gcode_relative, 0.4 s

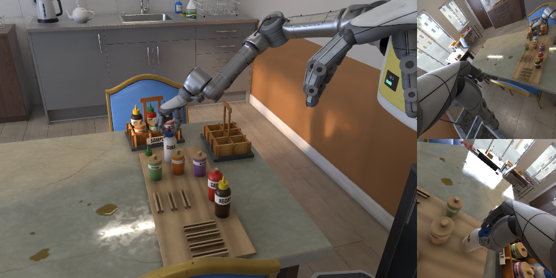R 732 -415 134, 3 1 -100, 99 11 3, 20, tips 16 33 134, 26 69 135, 7 69 134, -11 46 60. L 451 401 589, 0 0 -100, -91 42 0, 104, tips 9 10 133, 25 -112 135, 7 -113 135, -11 -113 131. Base. Camera 694 829 763, -8 -88 -47, -100 8 1

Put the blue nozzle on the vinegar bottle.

T1 G91 G1 X1.9 Y-0.3 Z11.2 A-0.1 B-0.5 C0.1 S7.8
T1 M100 (thumb) -4.1 -35.3 14.0
T1 M100 (index) 2.9 18.1 5.7
T1 M100 (middle) 1.7 14.4 5.6
T2 G91 G1 X0.8 Y-0.3 Z-0.2
